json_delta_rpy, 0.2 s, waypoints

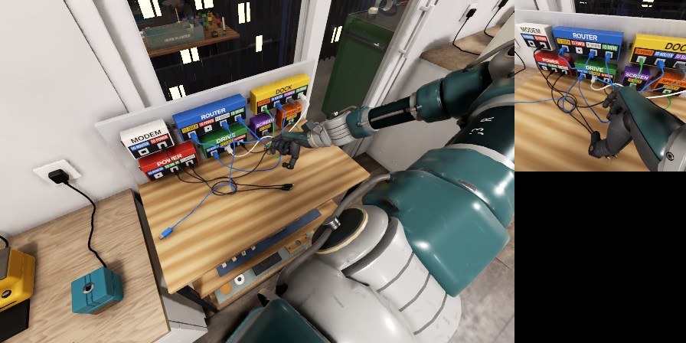R 373 -431 154, 14 54 -83, 95 -30 -4, 33, tips 15 14 109, 15 80 111, 6 43 74, -10 41 66, -22 39 60. Base. Head -46 52. Camera 104 -60 671, 43 -44 -79, -72 -70 0

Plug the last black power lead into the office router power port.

{"arm": {"position": {"x": -9.2, "y": -5.2, "z": -13.3}, "rotation": {"roll": -1.0, "pitch": 0.5, "yaw": 9.0}, "grip": 0.34, "thumb": {"thumb_x": -0.1, "thumb_y": -0.2, "thumb_z": 0.0}, "index": {"index_x": -0.2, "index_y": -0.1, "index_z": 0.0}, "middle": {"middle_x": 0.0, "middle_y": 0.5, "middle_z": -0.4}, "ring": {"ring_x": 0.0, "ring_y": 0.0, "ring_z": 0.1}, "little": {"little_x": 0.7, "little_y": 0.0, "little_z": -0.6}}, "base": {"forward": 0.6, "left": -0.3, "turn_left": 0.1}}
